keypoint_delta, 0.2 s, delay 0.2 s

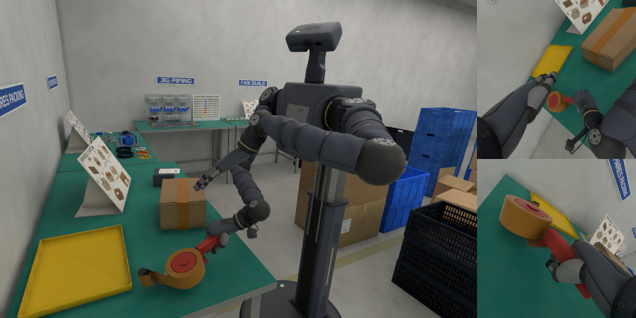R -65 580 782, -27 96 6, -96 -27 0, 0, tips 38 63 103, 20 37 75, 5 36 72, -10 38 58, -22 37 55. L -4 333 749, 14 99 0, 99 -14 -4, 30, tips 56 -104 74, 26 -144 96, 4 -153 102, -18 -144 98, -40 -123 85. Base. Camera 625, 1 30 95, 100 -5 0

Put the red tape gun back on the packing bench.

R500519502500499496500499496t497511493i501507477m502505478r500500500l500500500 L500500501496500499505499499t500500500i500500500m500500500r500500500l500500500 B500500500
